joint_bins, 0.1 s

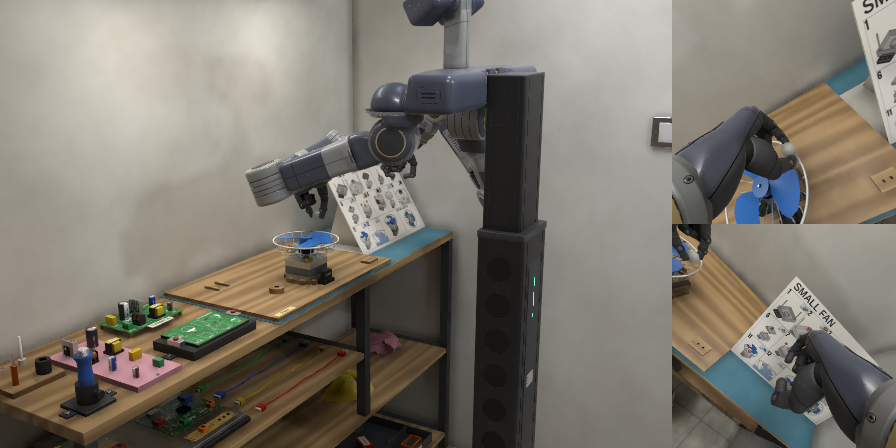R joints 90 39 -52 126 59 -104 -7, 358 -341 1049, 0 1 -100, 98 19 0, 14, tips 17 27 106, 17 68 108, 6 44 74, -10 41 66, -22 39 60. L joints 19 71 -88 105 37 -83 87, 459 -35 996, -2 -19 -98, -100 2 2, 10, tips 15 -29 124, 16 -62 126, 7 -45 63, -10 -43 56, -22 -41 51. Torso joints 636. Base. Camera -680 1646 1476, 52 -82 -24, -84 -53 -2

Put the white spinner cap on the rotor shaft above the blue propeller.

128 129 128 128 128 128 128 39 128 128 128 128 128 128 128 128 128 128 128 128 128 128 128 143 127 126 139 129 129 124 0 128 128 128 128 128 128 128 128 128 128 128 128 128 128 128 128 128 128 128
